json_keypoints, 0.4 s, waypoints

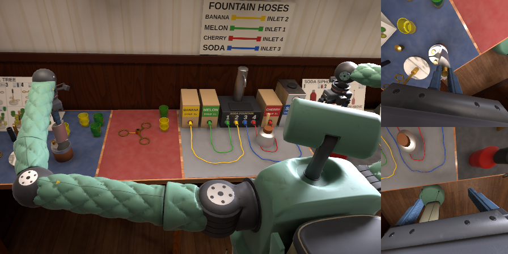R 509 -388 338, 0 0 -100, 0 -100 0, 110. L 707 827 249, 0 0 -100, -82 -57 0, 16. Base. Camera -377 442 1020, 77 -17 -61, -17 -98 5
{"right": {"points": [509.7, -387.6, 458.3, 509.5, -322.6, 338.3, 509.5, -452.6, 338.3]}, "left": {"points": [707.0, 827.2, 368.5, 692.7, 817.1, 248.4, 721.9, 837.4, 248.6]}, "base": [0.0, 0.0, 0.000]}

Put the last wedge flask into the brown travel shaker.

{"right": {"points": [509.9, -387.5, 458.1, 509.8, -322.4, 338.2, 509.8, -452.4, 338.1]}, "left": {"points": [708.5, 827.9, 359.3, 700.6, 822.2, 239.3, 717.0, 833.7, 239.3]}, "base": [0.0, 0.1, 0.000]}
